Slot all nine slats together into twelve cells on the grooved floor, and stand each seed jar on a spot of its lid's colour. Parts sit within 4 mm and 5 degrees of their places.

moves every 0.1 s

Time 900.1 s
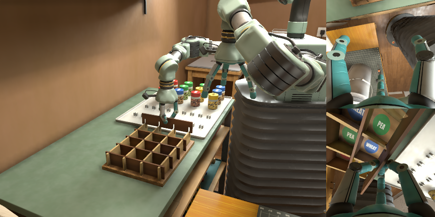C522 R503625522501600500543499590000t500489645i505505644m496505644e533556585 L549568454500600500507500600142t500582647i571459647m429459647e559535390

R501505501
R502506501
R502506501
R502505501
R501505501
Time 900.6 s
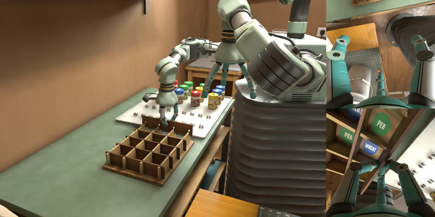C522 R503628522501600500543499590000t500489645i505505644m496505644e533558585 L549568454500600500507500600142t500582647i571459647m429459647e559535390

R501505501
R501505501
R501505501
R501505500
R502505500
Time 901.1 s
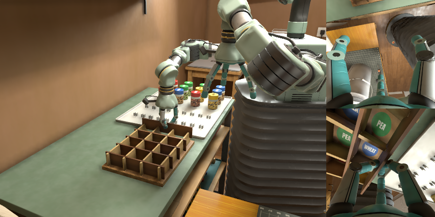C522 R503631522501600500543499590000t500489645i505505644m496505644e533560584 L549568454500600500507500600142t500582647i571459647m429459647e559535390

R502505501
R502505501
R501505501
R501505501
R501505501
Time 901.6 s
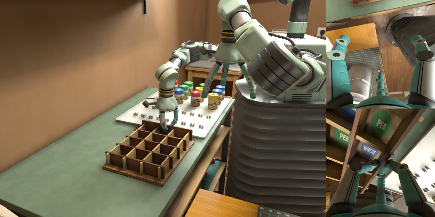C522 R503634522501600500543499590000t500489645i505505644m496505644e533561584 L549568454500600500507500600142t500582647i571459647m429459647e559535390

R501505501
R501505501
R501506501
R502506501
R502505501t500523486i474484477m526483477
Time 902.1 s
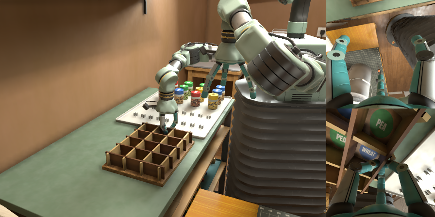C522 R503637522501600500543499590000t500489645i505505644m496505644e533563584 L549568454500600500507500600142t500582647i571459647m429459647e559535390

Rt500508496i490494494m510494494
R502499501t500499500i501500500m499500500
Rt500498500i502501500m498501500
hold
R501499500i500500499m500500499
hold
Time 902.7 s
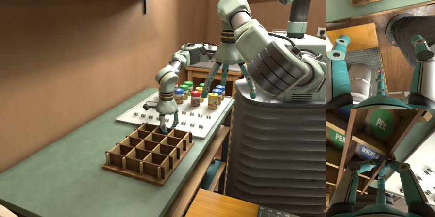C522 R503637522501600500543499590006t500486646i508507645m493507644e533564584 L549568454500600500507500600142t500582647i571459647m429459647e559535390

hold
R501486501t500498500i502501500m498500500
R501472502t500486500i513506501m485507501
R502451505500501500500t500475500i521510502m476511502e500473507
R505440512500503500500t500476501i524512502m474513502
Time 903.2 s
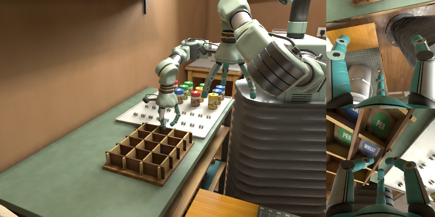C522 R503626523501600500543499590039t500469646i521513646m478514646e533559585 L549568454500600500507500600142t500582647i571459647m429459647e559535390

R512442527500510500500t500486501m483509501
R518454543500518500500
R522473554500525499500
R522487557500528499500m499500500
R522496555500529499500
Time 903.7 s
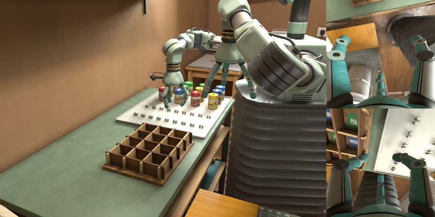C522 R510611540501600500566500575064t500460647i534520647m466520646e539549604 L549568454500600500507500600142t500582647i571459647m429459647e559535390

R522499554500529500500
R523500554500529500500
R523499554500529500500
R525499553500528500500
R526499552500528500500
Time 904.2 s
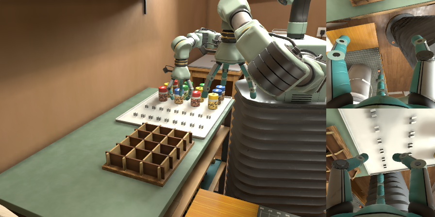C522 R521611566500600499594500535064t500460647i534520647m465520646e553551626 L549568454500600500507500600142t500582647i571459647m429459647e560535390

R529499551501529499500
R531499550501529499500
R533499548500529499500
R535499546500528500500
R537499544500529500500
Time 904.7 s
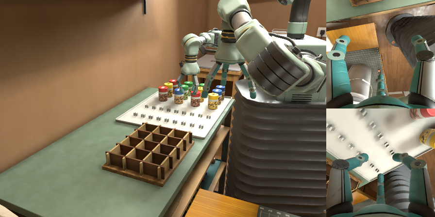C522 R535611588500600499600500491064t500460647i534520647m465520646e573554644 L549568454500600500507500600142t500582647i571459647m429459647e560535390

R540499542501529500500
R543499540501529500500
R547499539501528500500
R553500540500524500500
R558503542500518499500
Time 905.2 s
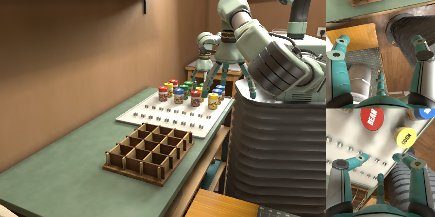C522 R555611606499600500587500451064t500460647i534520647m465520646e600555656 L549568454500600500507500600142t500582647i571459647m429459647e560535390

R555513539500511499500
R546522532
R529524520
R515520509
R504511502
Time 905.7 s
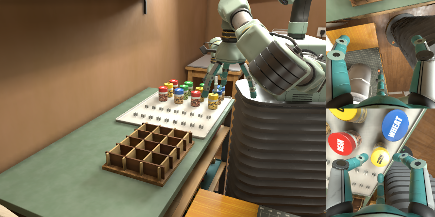C522 R570620617500600500584500446064t500460647i534520647m465520646e626556659 L549568454500600500507500600142t500582647i571459647m429459647e559535390

hold
R501500499
hold
hold
hold
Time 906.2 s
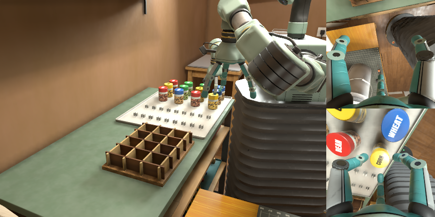C522 R570621617500600500584500446064t500460647i534520647m465520646e626556659 L549568454500600500507500600142t500582647i571459647m429459647e559535390

hold
hold
R500499499
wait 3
R501507500
R500515500t500505500i496498500m503498500
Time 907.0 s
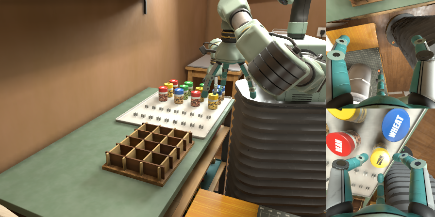C522 R570621617500600500584500446064t500460647i534520647m465520646e626556659 L549568454500600500507500600142t500582647i571459647m429459647e559535390

R500522500t500506500i495497500m504498500
R500521499t500506500
R501514499t500506500i495497500m504498501
Rt500506500i499500500m504498501
Rt500500499m504498500
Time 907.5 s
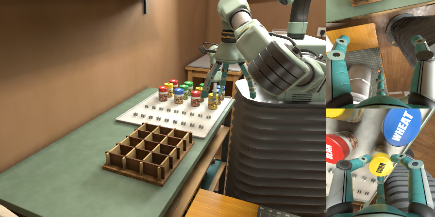C522 R570629617500600500584500446053t500467647i530518647m470518647e625557659 L549568454500600500507500600142t500582647i571459647m429459647e559535390

Rt500507498i490494497m508495497
Rt500521492i474484488m524486489
Rt500533485i461477476m537479477
Rt500535482i459476472m540477473
Rm539477474
hold
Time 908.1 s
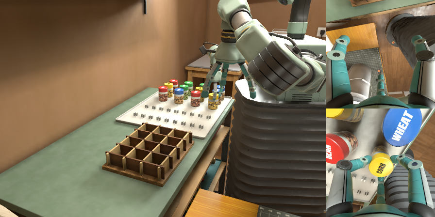C522 R570630617500600500584500446048t500469646i528517646m472517646e625557659 L549568454500600500507500600142t500582647i571459647m429459647e559535390

Rt500533483i460475473
hold
R501496500
R501487500
R501473499
R499454498
R495440495
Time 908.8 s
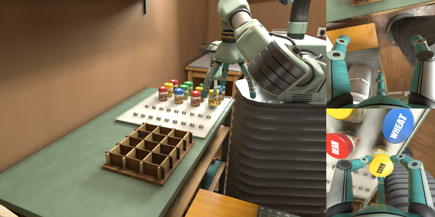C522 R570622617500600500584500446048t500469646i528517646m472517646e626556659 L549568454500600500507500600142t500582647i571459647m429459647e559535390

R483436486
R470443474
R455462462e422491491
R446479455
R442492451
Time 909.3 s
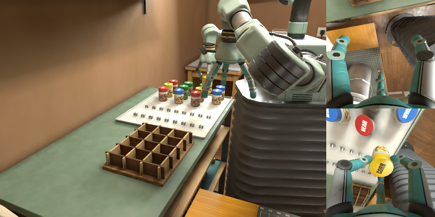C522 R556601606500600500584500446048t500469646i528517646m472517646e602553657 L549568454500600500507500600142t500582647i571459647m429459647e559535390

R442497448
R447498445
R451498441
R457498437t500533484i461474473m539476474
R462498433
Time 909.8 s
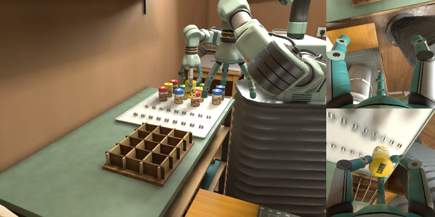C522 R531601581501600500584499446048t500469646i528517646m472517646e567552640 L549568454500600500507500600142t500582647i571459647m429459647e559535390

R469498430
R475498427
R481498425
R486498425
R490498424
